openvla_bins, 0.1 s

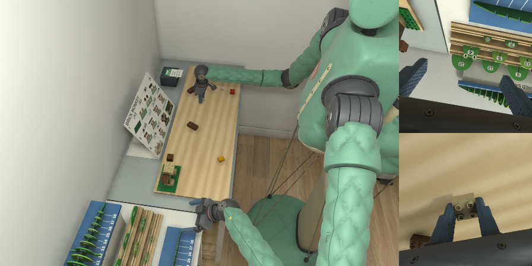R 13 -207 1828, 1 64 77, -32 73 -60, 31. L -45 344 1228, -74 28 61, -24 75 -62, 110. Base. Camera 2112, -1 -64 -77

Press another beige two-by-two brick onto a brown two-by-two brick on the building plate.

121 139 113 127 127 127 0 128 128 128 128 128 128 255 128 128 128
